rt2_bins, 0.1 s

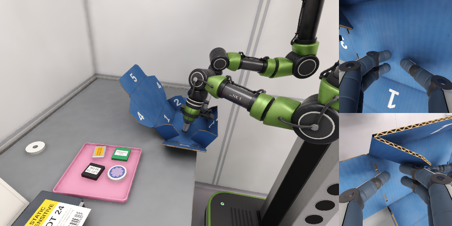R 371 -143 45, 18 44 -88, 6 89 46, 14, tips 0 -17 146, 12 14 146, -12 15 147. L 426 -34 26, 9 -49 -87, 19 86 -46, 14, tips 0 16 145, 12 -15 147, -12 -15 146. Base. Camera 413 665 512, 11 -84 -53, -98 -17 6

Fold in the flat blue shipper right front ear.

0 127 129 128 128 129 129 225 128 128 128 128 129 129 128 128 128 128 128 128 128 128 128 191 128 128 128 128 128 128 128 128 128 128 128 128
